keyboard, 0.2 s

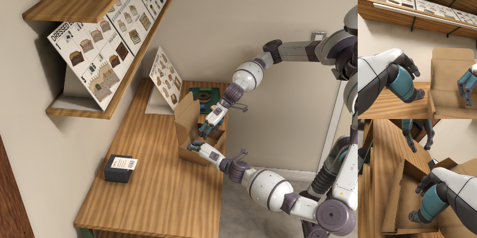R 157 1226 1638, -22 97 13, -72 -7 -69, 60, tips 21 18 154, 30 98 155, 6 98 155. L 84 1172 1436, -44 49 75, 75 66 1, 40, tips 22 -28 153, 29 -88 154, 6 -88 154. Base. Camera 2149, 0 57 82, 100 0 0

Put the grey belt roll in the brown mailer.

R> d1 r7 w1 L> a2 f1 s2 k4 e2 j4 x1
